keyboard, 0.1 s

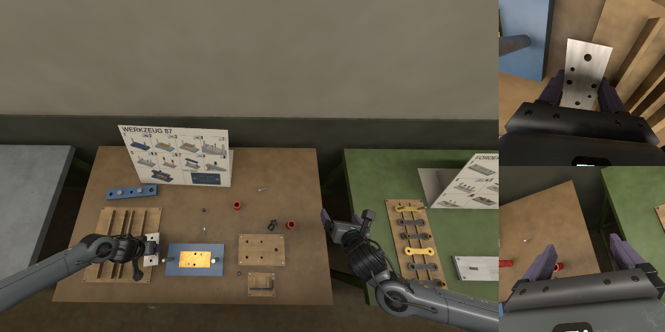R 302 715 95, 10 78 62, 99 0 -15, 94. L -399 920 -10, 0 100 0, -99 0 -12, 58. Base. Head 0 69. Camera 950, 0 93 36, 100 0 0

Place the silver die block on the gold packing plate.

L> d13 r5 w7 e8 x10
